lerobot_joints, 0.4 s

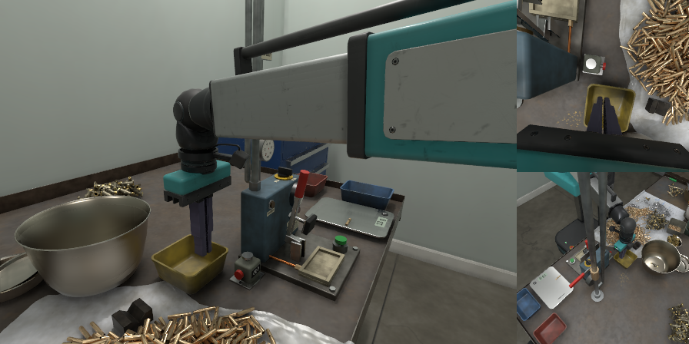R joints -76 83 186 0 -83 -14, 217 682 62, 0 0 -100, -100 0 0, 4. Torso joints 655. Camera -134 332 380, 80 51 -31, 54 -84 2
{"j1.pos": -76.3, "j2.pos": 83.1, "j3.pos": 186.4, "j4.pos": -0.1, "j5.pos": -83.0, "j6.pos": -13.9, "grip.pos": 3, "t1.pos": 655.0}

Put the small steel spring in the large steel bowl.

{"j1.pos": -78.0, "j2.pos": 91.5, "j3.pos": 201.8, "j4.pos": -0.1, "j5.pos": -91.5, "j6.pos": -12.1, "grip.pos": 0, "t1.pos": 655.0}
